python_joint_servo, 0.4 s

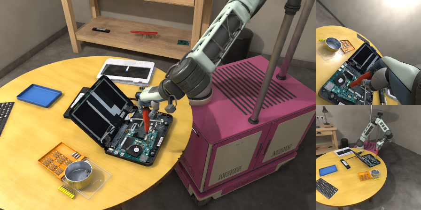R joints 81 -28 117 96 -19 73 93, 684 294 955, 1 -12 -99, 64 -76 10, 3, tips 14 33 104, 16 62 108, 5 34 54, -8 32 49, -18 32 45. Camera 917 862 1523, -32 -68 -66, -91 42 0
arm.servo_j([1.419, -0.493, 2.037, 1.675, -0.326, 1.282, 1.616])
arm.gripper.move(0.003)
arm.move_thumb(0.014, 0.033, 0.104)
arm.move_index(0.016, 0.062, 0.108)
arm.move_middle(0.005, 0.034, 0.054)
arm.move_ring(-0.008, 0.032, 0.049)
arm.move_little(-0.018, 0.032, 0.045)

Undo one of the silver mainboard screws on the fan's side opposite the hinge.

arm.servo_j([1.417, -0.499, 2.036, 1.687, -0.322, 1.269, 1.620])
arm.gripper.move(0.000)
arm.move_thumb(0.015, 0.045, 0.099)
arm.move_index(0.016, 0.048, 0.105)
arm.move_ring(-0.008, 0.032, 0.050)
arm.move_little(-0.017, 0.032, 0.045)
